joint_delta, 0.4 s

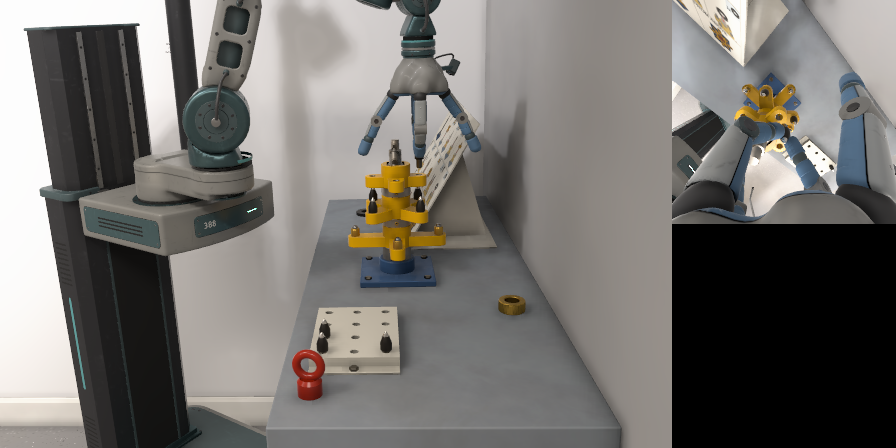R joints 6 -50 9 102 0 69 100, 481 228 250, 0 0 -100, 55 -83 0, 7, tips 0 -12 157, 100 0 155, 0 14 157, -100 0 155. Torso joints 574. Base. Camera 1111 -841 482, -59 76 -29, 80 60 -4

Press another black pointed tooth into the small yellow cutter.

R492495505511495484517493t500517489i500500500m500473481r500500500 B500500500
